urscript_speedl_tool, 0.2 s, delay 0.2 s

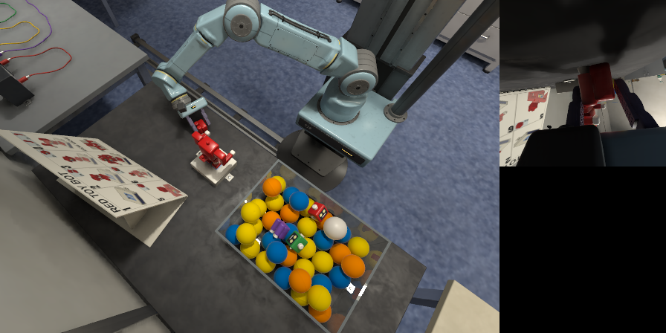R -189 736 487, 45 63 -64, 82 0 58, 43. Base. Camera 763, 1 91 41, 100 -1 0

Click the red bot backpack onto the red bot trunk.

speedl(in_tool([-0.032, -0.011, -0.038, 0.00, 0.00, 0.00]), a=5)
rq_move(74)
set_base([0.000, 0.000, 0.00])
